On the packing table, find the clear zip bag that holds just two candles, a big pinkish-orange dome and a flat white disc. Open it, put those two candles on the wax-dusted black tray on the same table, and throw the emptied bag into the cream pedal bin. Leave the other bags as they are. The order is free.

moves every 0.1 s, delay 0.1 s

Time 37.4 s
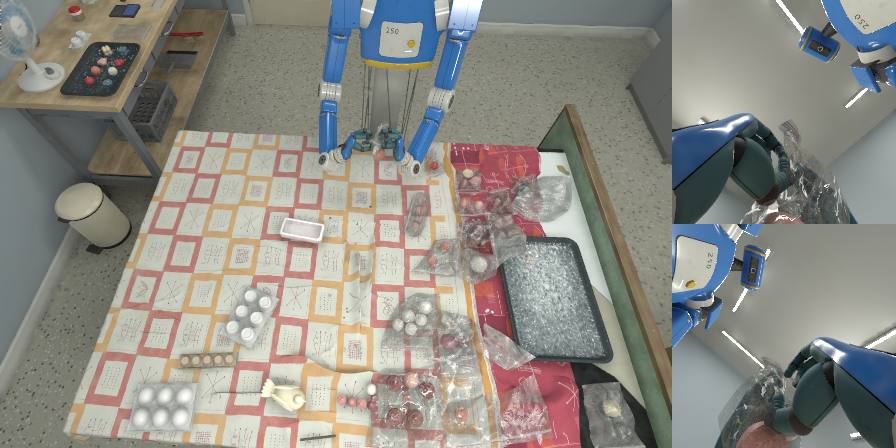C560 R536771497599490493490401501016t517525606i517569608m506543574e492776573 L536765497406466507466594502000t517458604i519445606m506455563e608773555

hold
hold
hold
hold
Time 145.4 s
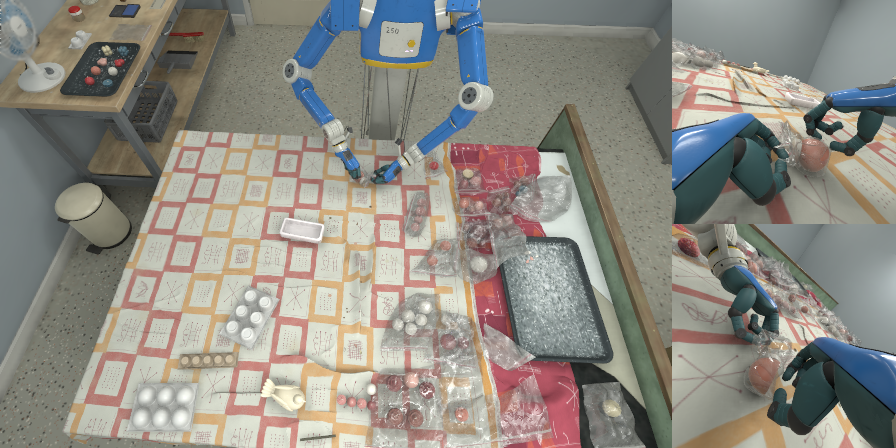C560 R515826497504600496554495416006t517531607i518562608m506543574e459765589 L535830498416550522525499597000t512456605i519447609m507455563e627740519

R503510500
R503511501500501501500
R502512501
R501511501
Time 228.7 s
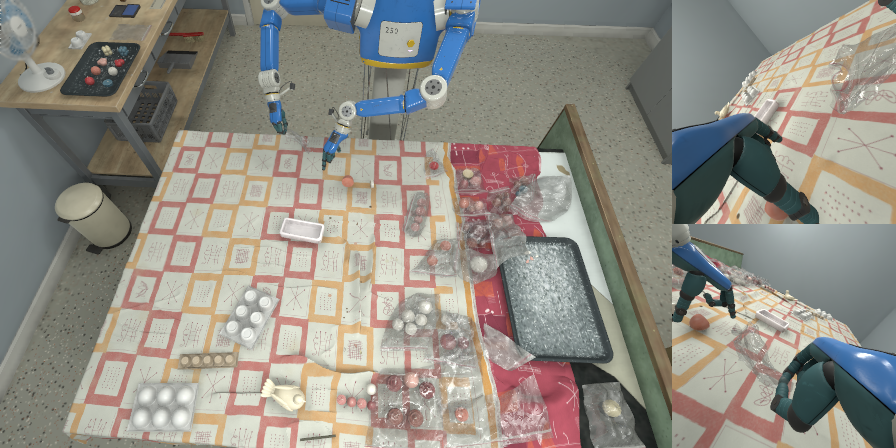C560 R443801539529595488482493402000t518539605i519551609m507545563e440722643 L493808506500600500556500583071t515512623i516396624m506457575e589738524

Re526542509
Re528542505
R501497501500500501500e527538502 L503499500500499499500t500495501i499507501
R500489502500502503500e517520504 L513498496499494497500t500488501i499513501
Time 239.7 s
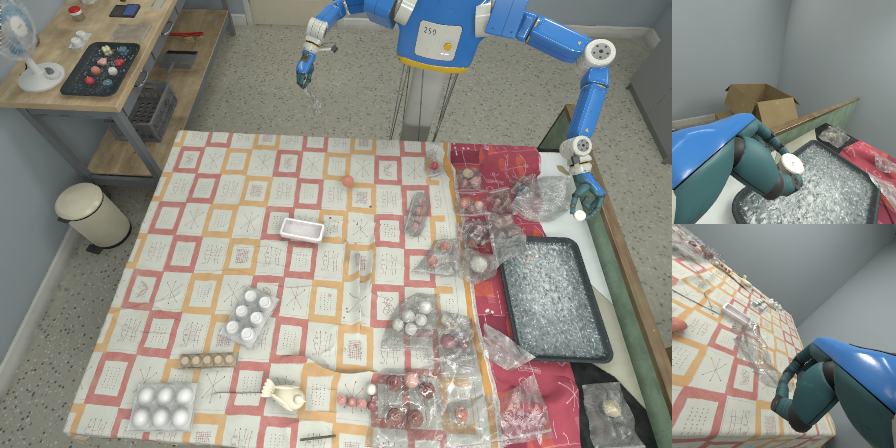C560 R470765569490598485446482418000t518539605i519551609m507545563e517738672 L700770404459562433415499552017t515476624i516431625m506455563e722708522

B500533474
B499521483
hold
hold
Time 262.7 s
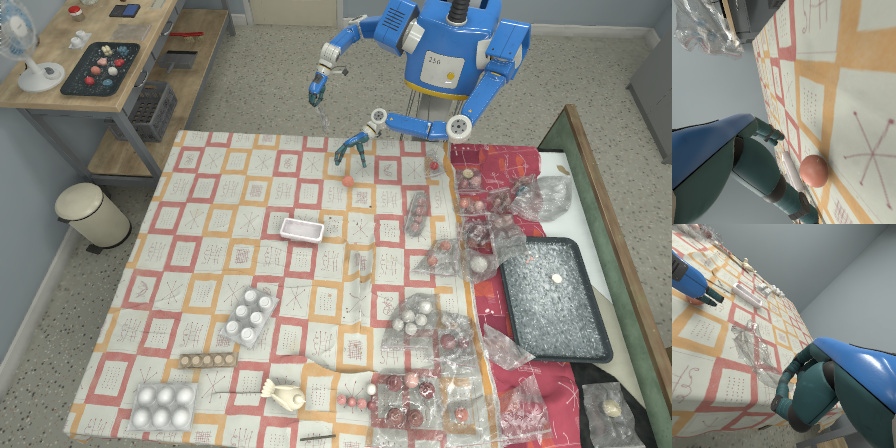C560 R476796574490598486441483421000t518539605i519551609m507545563e530768674 L513816506489558419599500486096t515512623i521396625m504394625e619773511

L500512490500502500500i500510500
L500512491500502500500t500493500i500508499m500511500
L500510492500502500500t500498499
L500509492500502500500t500496500m500502500
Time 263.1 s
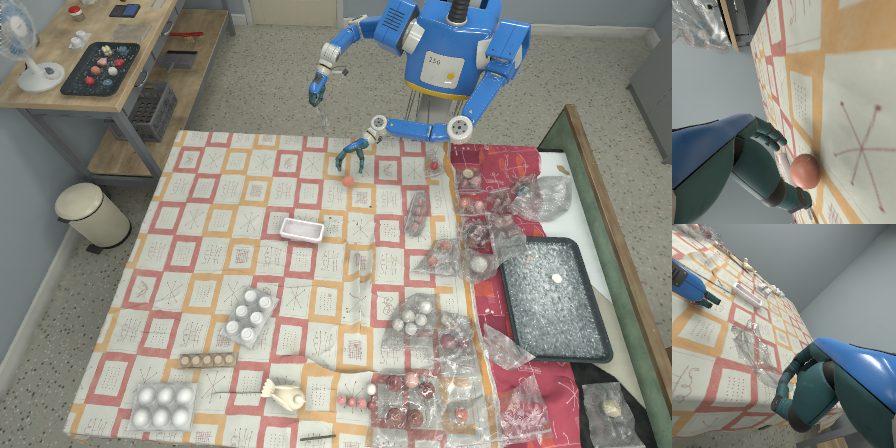C560 R476796574490598486441483421000t518539605i519551609m507545563e530768674 L513822501486557419599500483073t515497624i521409625m504409625e621775511

L500508493t500499500i500501500m500501500
L500508493500501501500
L500507494
L500506495500501500500
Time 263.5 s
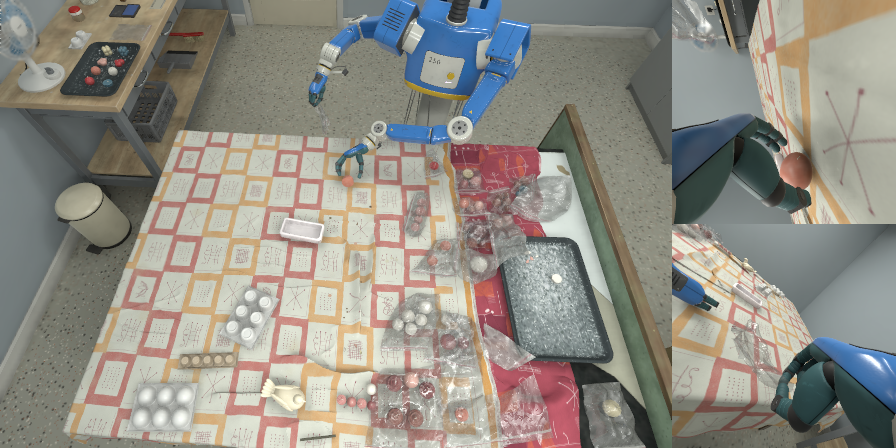C560 R476796574490598486441483421000t518539605i519551609m507545563e530768674 L512826498485557420598501482071t515496624i521410625m504410625e621775511

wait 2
L501498501
hold
Lt500495500i500505500m500505500
hold
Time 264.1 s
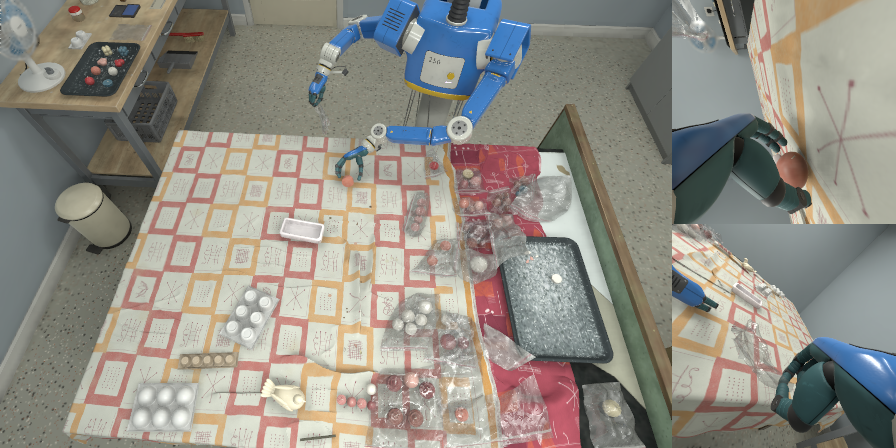C560 R476796574490598486441483421000t518539605i519551609m507545563e530768674 L512827497484557420598500481071t515496624i521410625m504410625e621775512

Lt500495500i500505500m500505500
Lt500495500i500505500m500505500
Li500505500m500505500
Lt500496500i500505500m500505500
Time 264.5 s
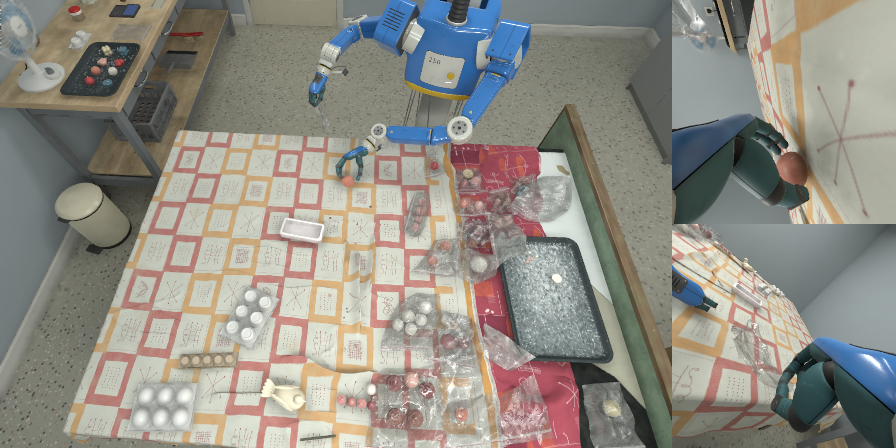C560 R476796574490598486441483421000t518539605i519551609m507545563e530768674 L512827497484558420598500481057t515489624i521417625m504417625e621775512

Lt500496500i500505500m500505500
Lt500496500i500505500m500505500
Lt500496500i500505500m500505500
Lt500496500i500505500m500505500
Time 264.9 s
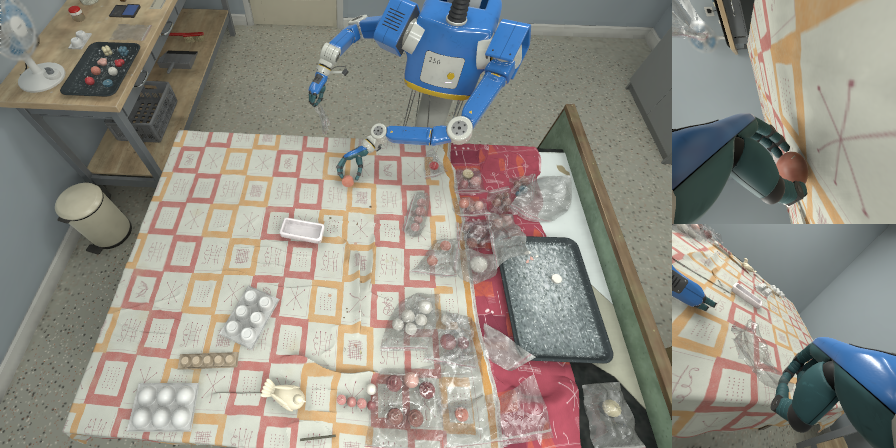C560 R476796574490598486441483421000t518539605i519551609m507545563e530768674 L512827497484558420598500481047t515485624i521423625m504423625e621775512

Lt500496500i500505500m500505500
Lt500496500i500505500m500505500
Lt500496500i500505500m500505500
Lt500496500i500505500m500502500
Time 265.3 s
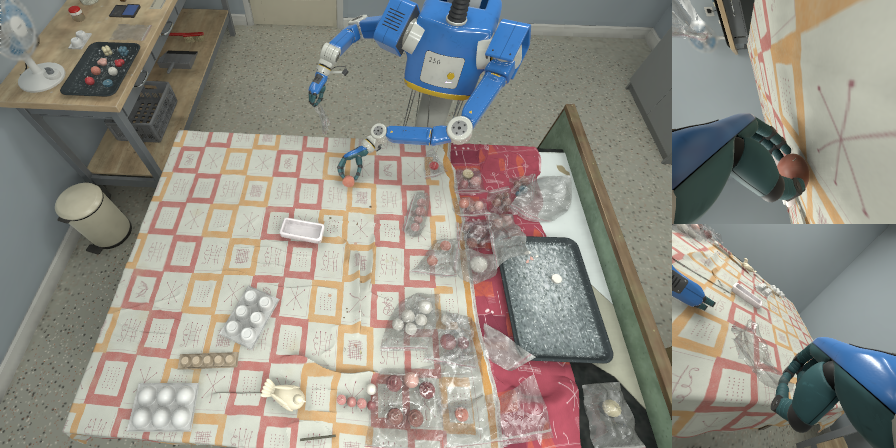C560 R476796574490598486441483421000t518539605i519551609m507545563e530768674 L512827497484557420598500481036t515480624i521430625m504429625e621775512

Lt500501500i500505500m500499500
Lt500501500i500503500
Lt500494499i500503499m500503499
Lt500489498i500504498m500505499
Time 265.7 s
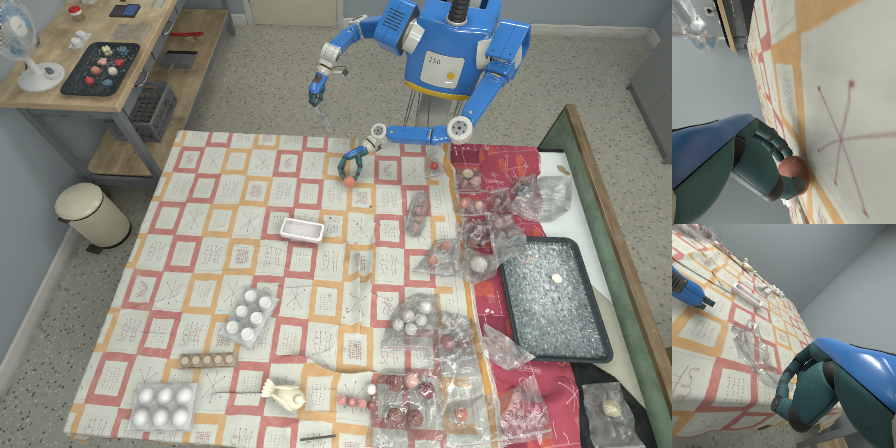C560 R476796574490598486441483421000t518539605i519551609m507545563e530768674 L512827497484558420598500481034t515480625i521434626m504429625e621775512

Li500504498
Lt500496500i500502500
Lt500499500m500502500
hold
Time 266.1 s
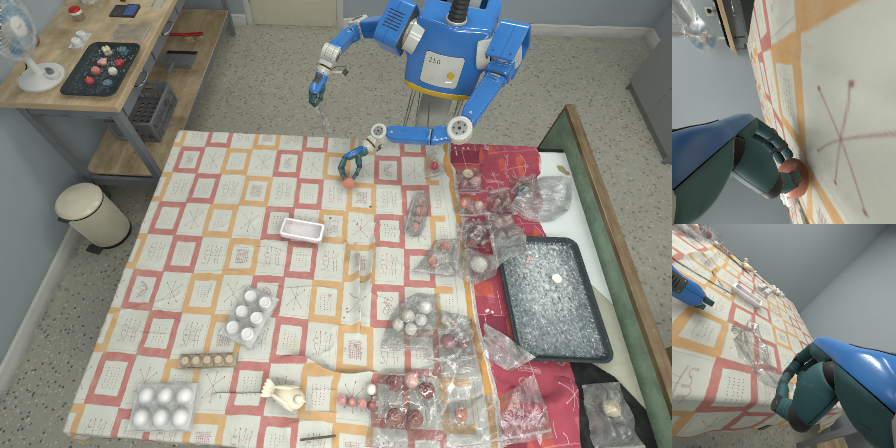C560 R476796574490598486441483421000t518539605i519551609m507545563e530768674 L512827497484558420598500481020t515471623i521438624m504434625e621775512

Lt500498500i500502500m500502500
Lt500499500
Lt500505501i500495501m500495501
Lt500517501i500481501m500487501
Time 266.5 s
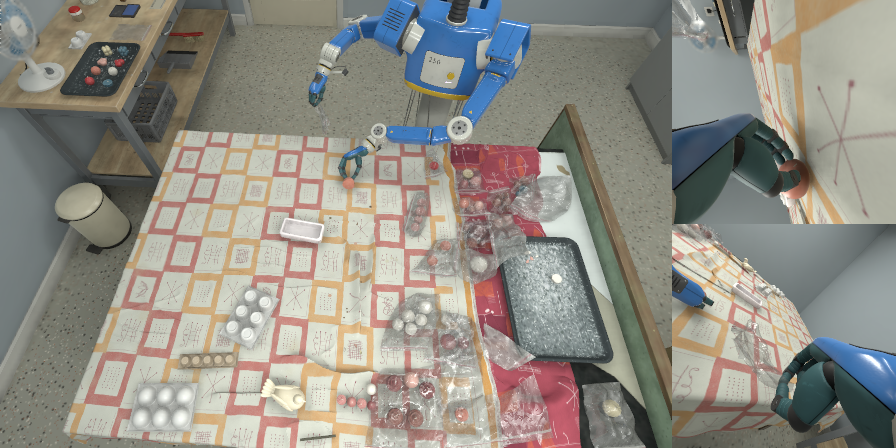C560 R476796574490598486441483421000t518539605i519551609m507545563e530768674 L512827497484558420598500481018t515470623i521439625m504435625e621775512

Lt500523501i500474501m500479501
Lt500519500i500480500m500482500
hold
hold
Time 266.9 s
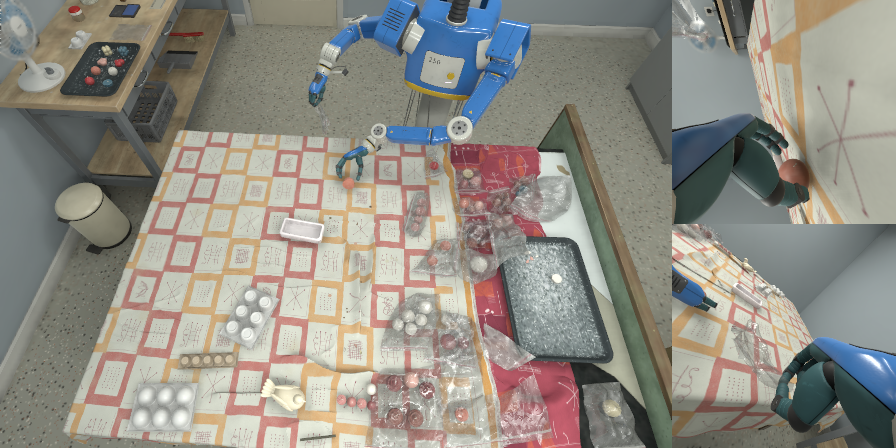C560 R476796574490598486441483421000t518539605i519551609m507545563e530768674 L512827497484558420598500481066t515494624i521413626m504413626e621775512

Lt500501500
Li500499500
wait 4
L501499499
L501499497
L501499495
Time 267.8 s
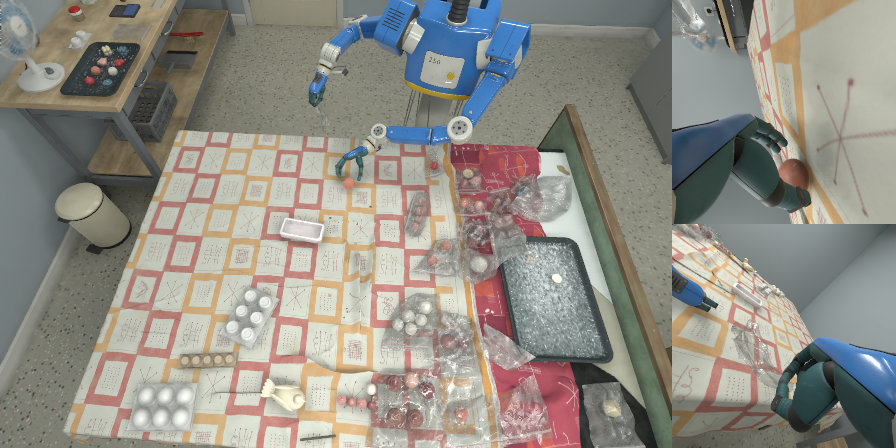C560 R476796574490598486441483421000t518539605i519551609m507545563e530768674 L512827497484558420598500481068t515495624i521411626m504411626e621775512

L501499493
L501499493
L501499493500501500500
L500499493
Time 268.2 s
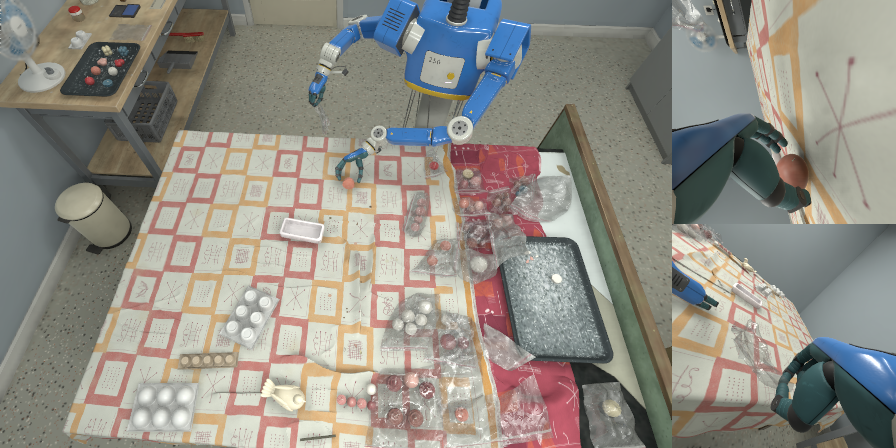C560 R476796574490598486441483421000t518539605i519551609m507545563e530768674 L511828494484558420598500480068t515495624i521411626m504411626e621775511

L500498494
L501498496
L501499497
hold
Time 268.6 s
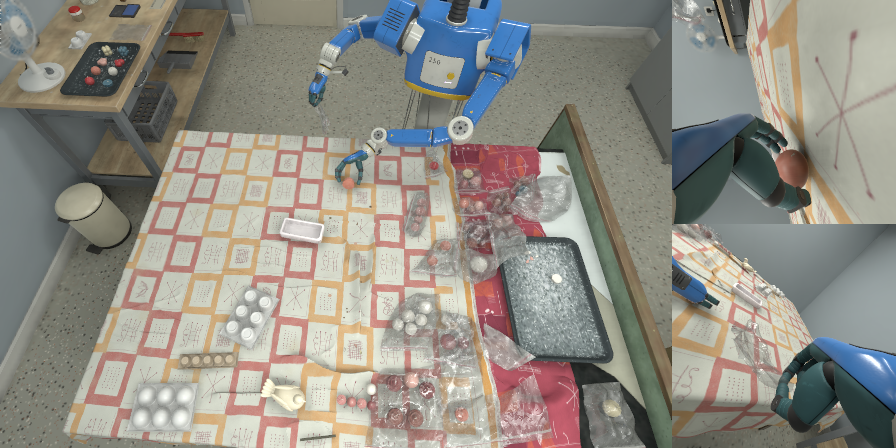C560 R476796574490598486441483421000t518539605i519551609m507545563e530768674 L511828492483558420598500480068t515495624i521411626m504411626e621774510

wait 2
L502498500t500494500i500504500m500505500
L502498499
Lt500495500i500504500m500505500
Lt500495500i500504500m500505500
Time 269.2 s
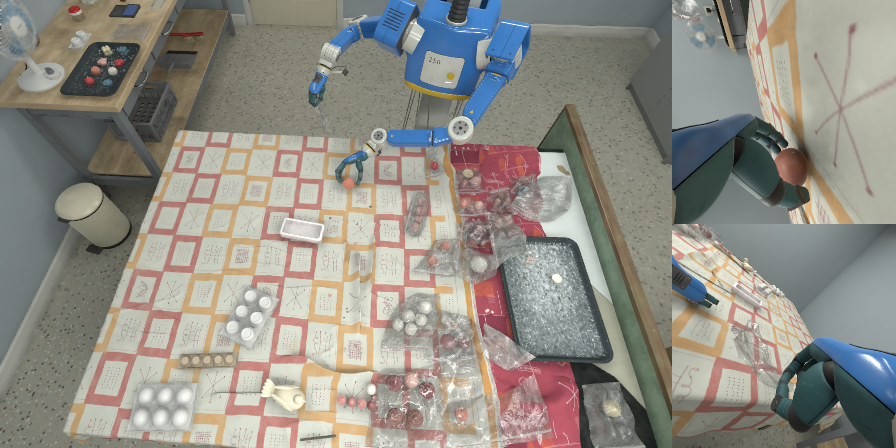C560 R476796574490598486441483421000t518539605i519551609m507545563e530768674 L511828491483558420598500480060t515490624i521415626m504416626e621774510

Li500504500m500505500
Lt500496500i500505500m500506500
Lt500496500i500505500m500506500
Lt500496500i500505500m500506500
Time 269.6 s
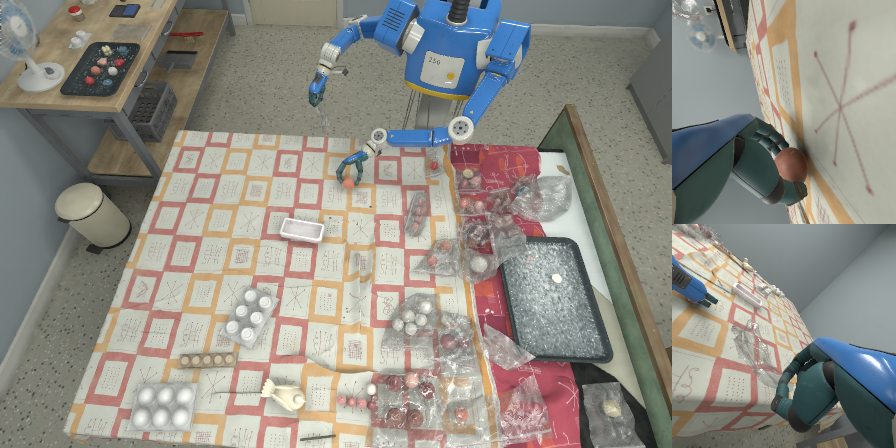C560 R476796574490598486441483421000t518539605i519551609m507545563e530768674 L511828491483558420598500480051t515486624i521419626m504421626e621774510

Lt500496500i500505500m500506500
Lt500501500i500506500m500501500
Li500506500m500500499
Li500506500
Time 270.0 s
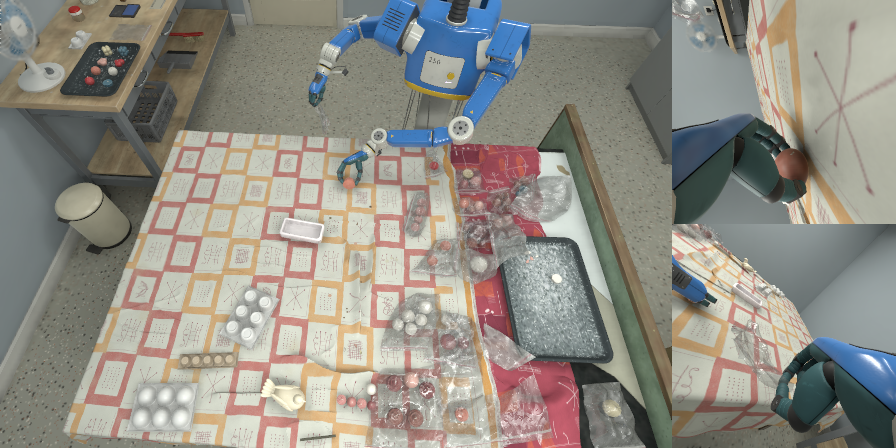C560 R476796574490598486441483421000t518539605i519551609m507545563e530768674 L511828491483558420598500480043t516484624i521426626m504425626e621774510

Lt500496499i500502499m500503499
Lt500490499i500503499m500504500
Lt501485498i500506498m500505499
L501493500t501485498i500508498
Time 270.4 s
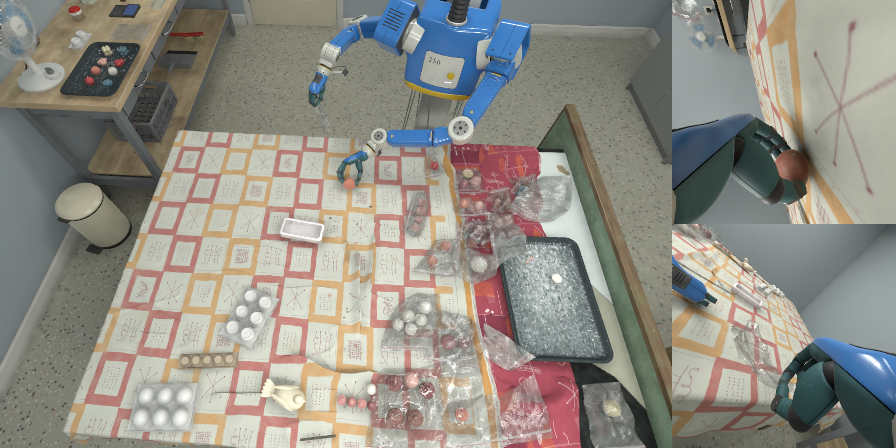C560 R476796574490598486441483421000t518539605i519551609m507545563e530768674 L511828491483558420598500480042t515484624i521429625m504426625e621774510

L502487501i500509498m500506498
L503482501e501491491
L503480502
L504477502i499508499
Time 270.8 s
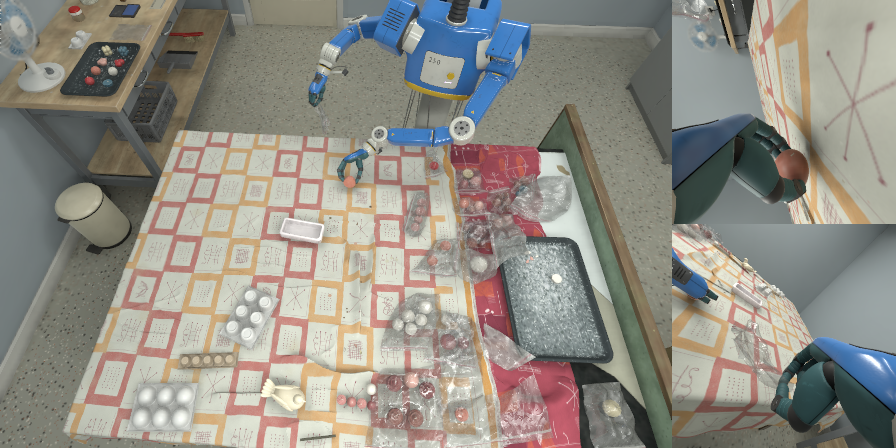C560 R476796574490598486441483421000t518539605i519551609m507545563e530768674 L512824491483558420598500480040t516483624i521429625m504427625e622773508

L505475502
L505473502
L505474502
L504483502
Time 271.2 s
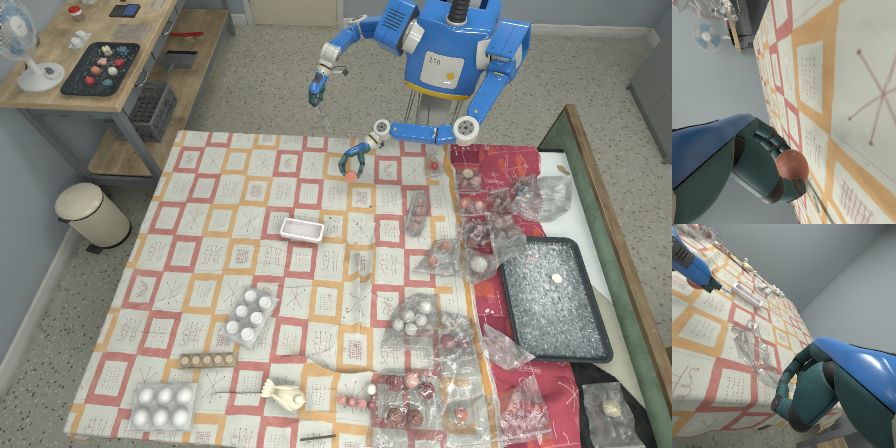C560 R476796574490598486441483421000t518539605i519551609m507545563e530768674 L513813492483558420598500480040t516483624i521429626m504427625e624768503

hold
hold
L501498501
L502498501500499501500
L504497498503495504500
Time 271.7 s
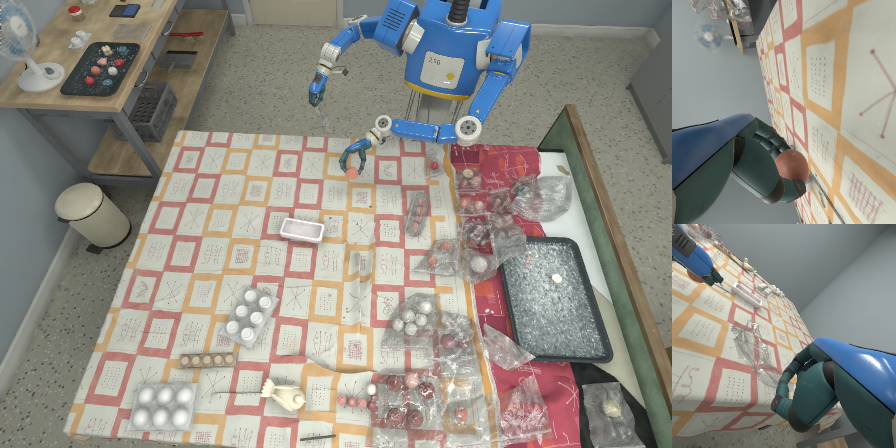C560 R476796574490598486441483421000t518539605i519551609m507545563e530768674 L514810492483558420598500480040t516483624i521429626m504427625e624767503

L506497495506490508500
L508496494508487510500
L509497494509486510500
L509497494508486510500e502510506
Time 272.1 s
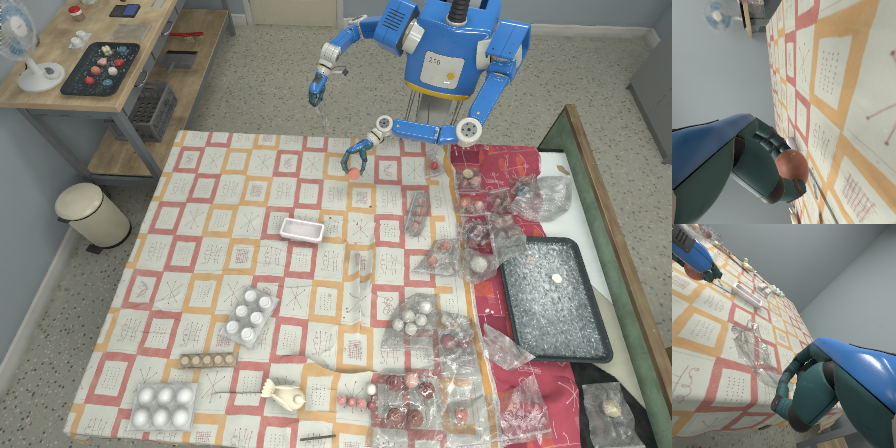C560 R476796574490598486441483421000t518539605i519551609m507545563e530768674 L516810490488564424599512495040t516483624i521429626m504427625e627773505

L508496493508486510500
L508496493508486511500
L508497494508486510500
L509497494508486510500
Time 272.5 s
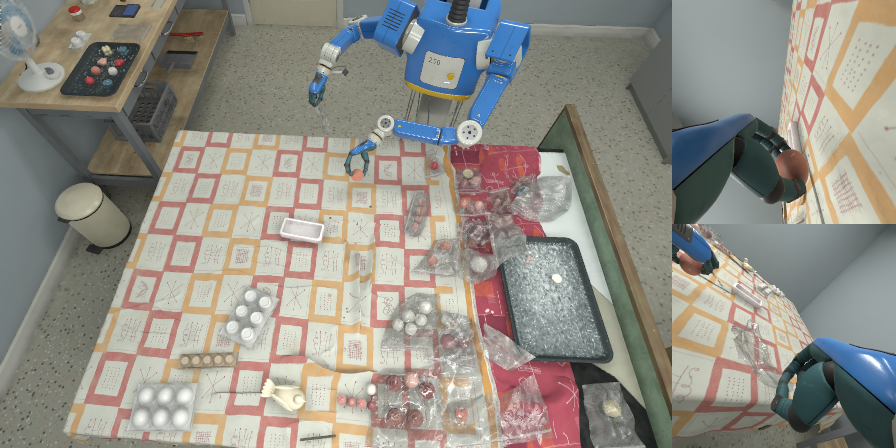C560 R476796574490598486441483421000t518539605i519551609m507545563e530768674 L519809487493571430596524515040t516483624i521429626m504427625e628776507

L509496494508486510500
L509496494508486510500
L509496493508487510500
L509496493508487510500
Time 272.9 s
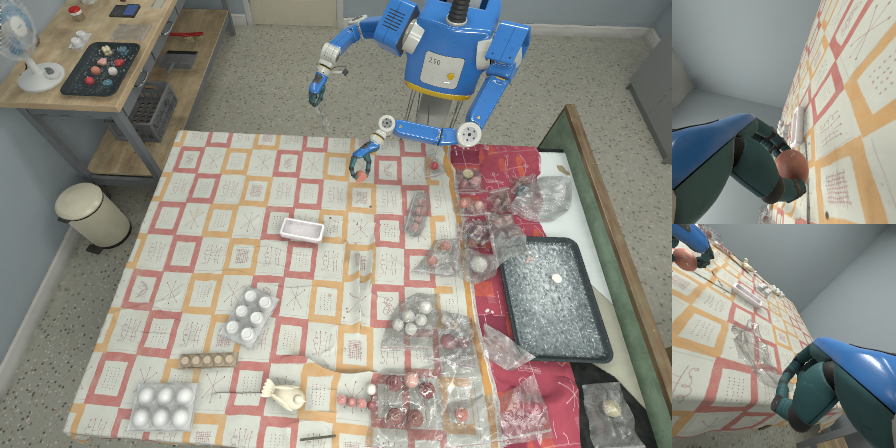C560 R476796574490598486441483421000t518539605i519551609m507545563e530768674 L523809485496580440585535540040t516484624i521429626m504427625e629781511

L510497493508486510500
L510496492508486511500
L511496491508486511500e501505505
L511495491508486510500
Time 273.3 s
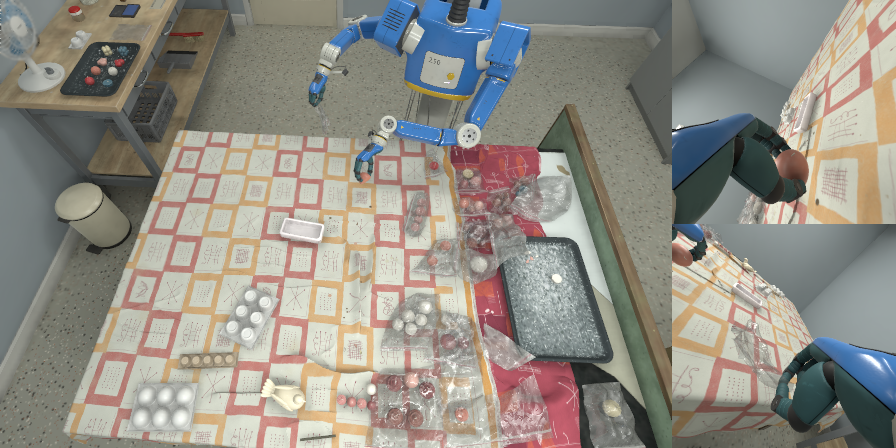C560 R476796574490598486441483421000t518539605i519551609m507545563e530768674 L526808481495586449569540561040t516484624i521429626m504427625e630784514

L512495491508486510500
L512495491508486510500
L513496491508486510500
L513495490508486510500
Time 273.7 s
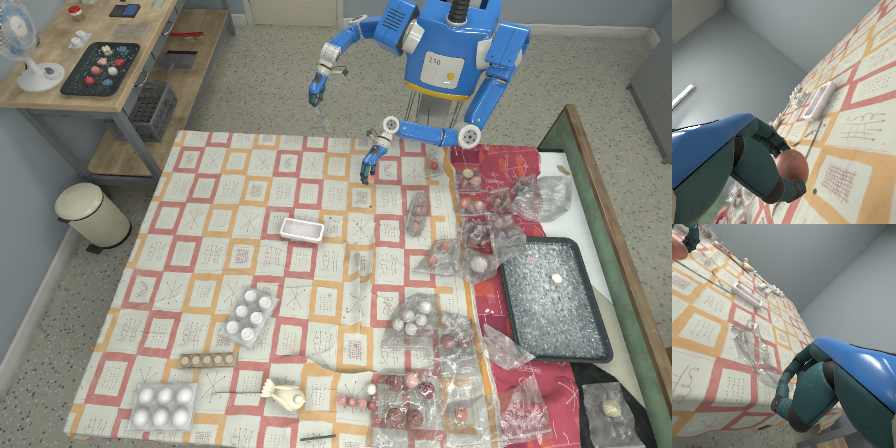C560 R476796574490598486441483421000t518539605i519551609m507545563e530768674 L530807477492591459549539578040t516484624i521429626m504427625e630787516

L512495490509486510500
L512495491508487510500
L512496491508487510500
L513496491508486510500e501501500
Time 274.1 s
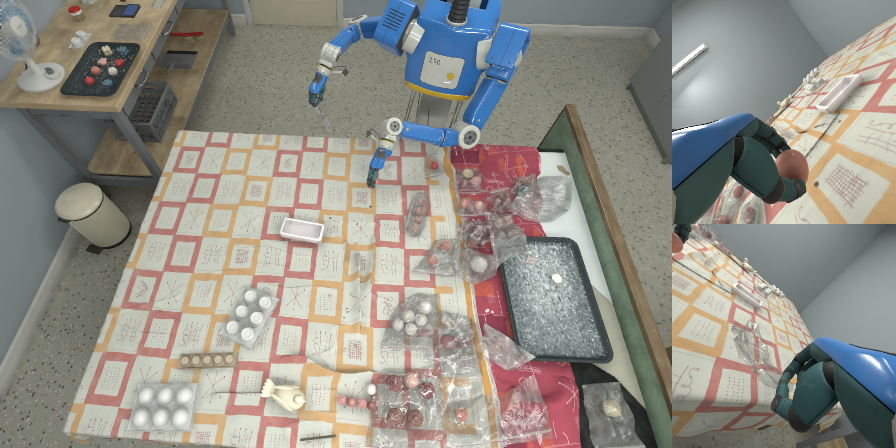C560 R476796574490598486441483421000t518539605i519551609m507545563e530768674 L534806474486594468530535589040t516484624i521429626m504427625e631789518

L513496491508486510500t500486498m501506499e503495491
L513495490508486510500e505491486
L512496491508487509500e504493489
L508497495505492506500
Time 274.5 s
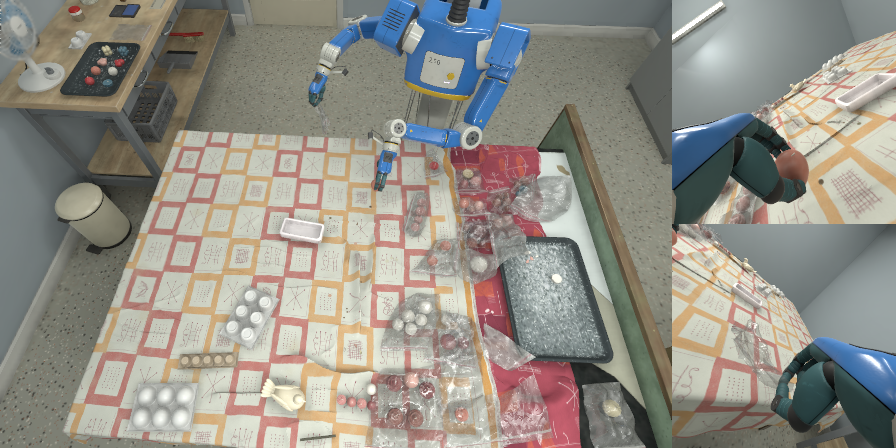C560 R476796574490598486441483421000t518539605i519551609m507545563e530768674 L539805470478595476507526596040t515484624i521430626m504427625e632788516

L504498499502497502500
hold
hold
L522494493499496503500e518501492
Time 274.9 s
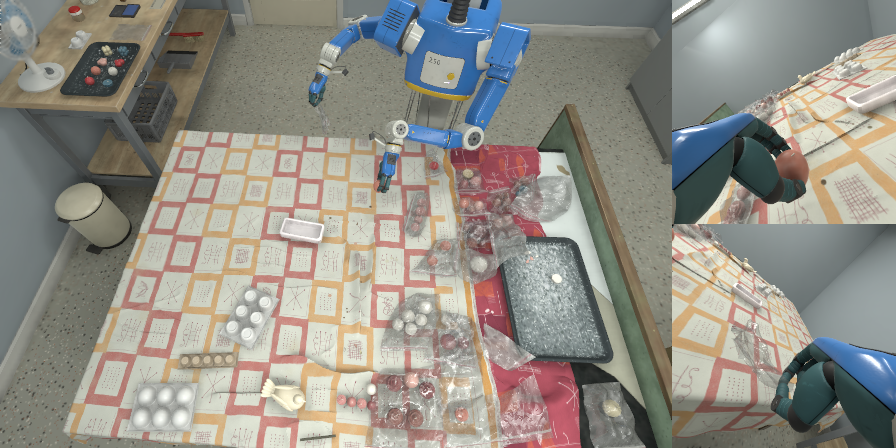C560 R476796574490598486441483421000t518539605i519551609m507545563e530768674 L541805469475595479498521598040t515484624i521430626m504427625e633787515

L543490486499493506500e536505488
L555489482499491507500e542511495
L554489482499491507500
L552489482499491506500
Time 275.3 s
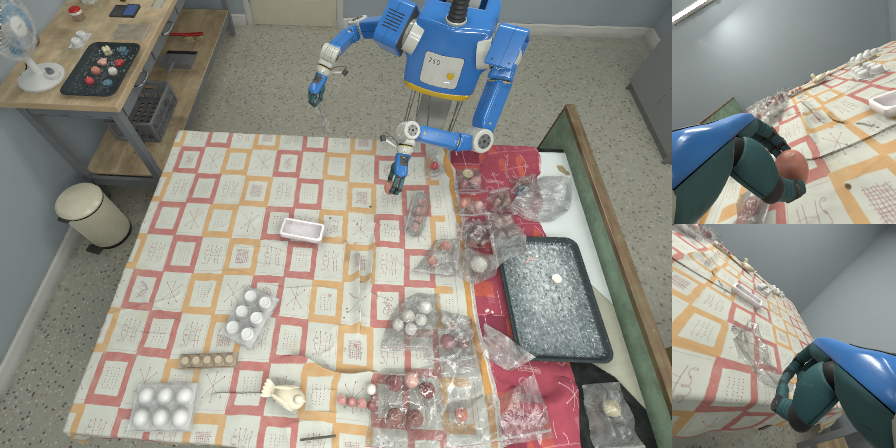C560 R476796574490598486441483421000t518539605i519551609m507545563e530768674 L557802462470592475487521597040t515484624i521430626m504427625e649791512

L551489482499491506500
L552489482499491506500e537506504
L552489483498491507500e537504504
L552489483498491507500e536503506
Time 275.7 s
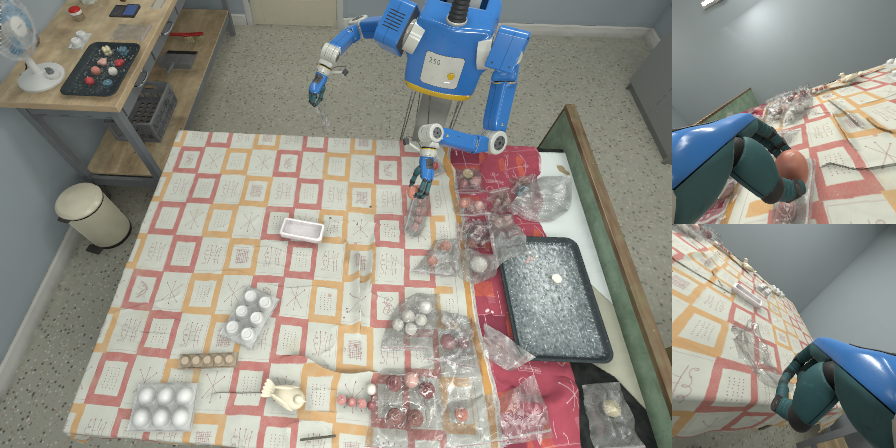C560 R476796574490598486441483421000t518539605i519551609m507545563e530768674 L578797454465589470472521594040t515484624i521430626m504427625e664794514

L552489483499491506500e533502508
L552490482499491506500e532501509
L552491482499491506500e532501510
L552494482499492506500e531501511
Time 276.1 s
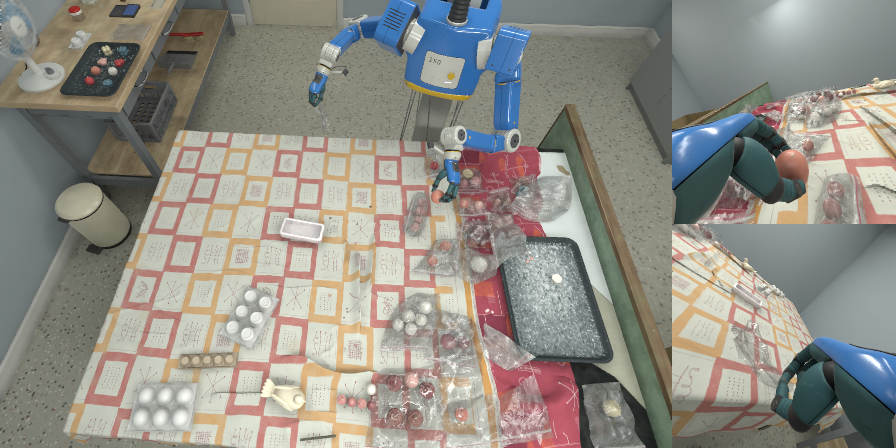C560 R476796574490598486441483421000t518539605i519551609m507545563e530768674 L599793445461585464459519589040t515484624i521430626m504427625e678794517

L552497481499492506500e530500513
L552501481499492506500e529500514
L551504481499493505500e528499515
L552506481498493505500e526498515
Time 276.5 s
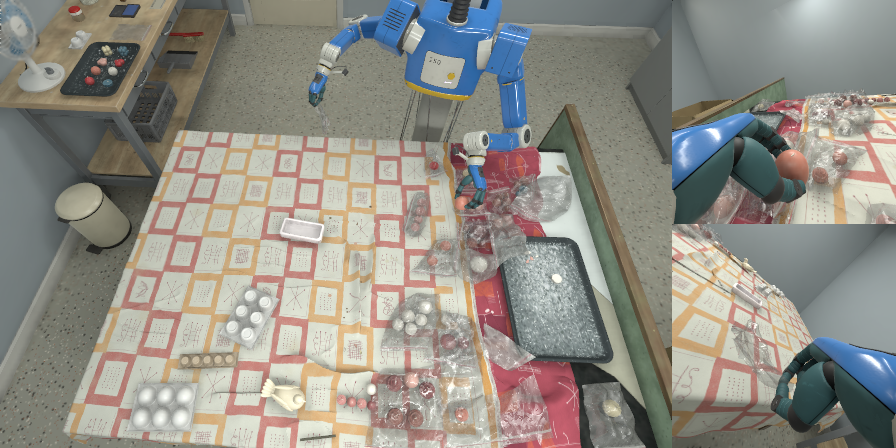C560 R476796574490598486441483421000t518539605i519551609m507545563e530768674 L620793436458581459447515584040t515484624i521430626m504427625e691794522

L552506481498493505500e524497515
L552506481499493505500e521497514
L552506481499492505500e519496512
L552506481499492505500
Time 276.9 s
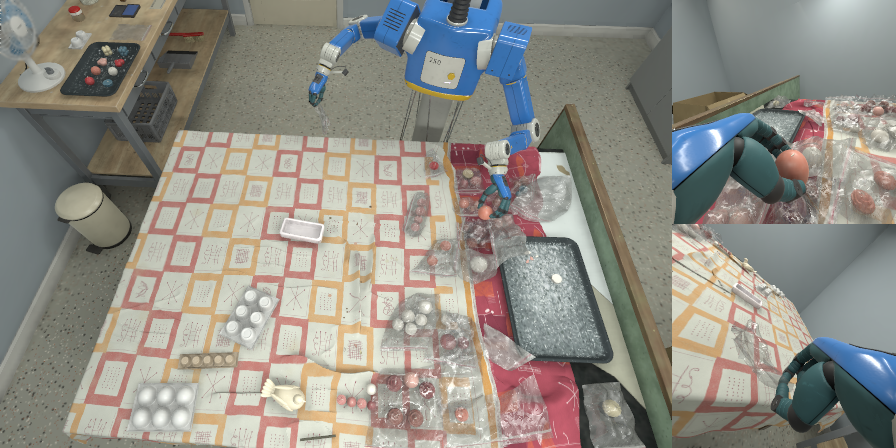C560 R476796574490598486441483421000t518539605i519551609m507545563e530768674 L639795428456577454440513579040t515484624i521430626m504427625e698793527

L551506481499493505500t502486498m500506498
L551506481499493505500
L551506481499493505500e513494505
L551506481499493505500e512493503
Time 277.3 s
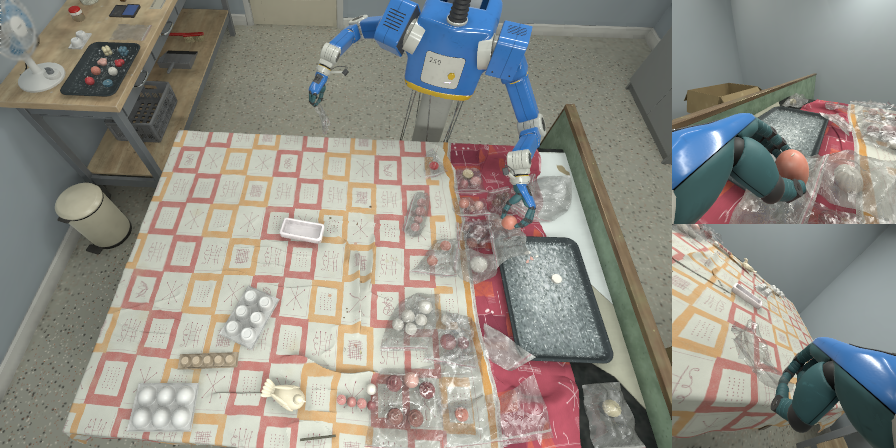C560 R476796574490598486441483421000t518539605i519551609m507545563e530768674 L663799418456573448430508571040t516484624i521430626m504427625e706791531

L551506481498493505500e510493501
L550506481498493504500
L549507482499493504500
L545509483499494504500
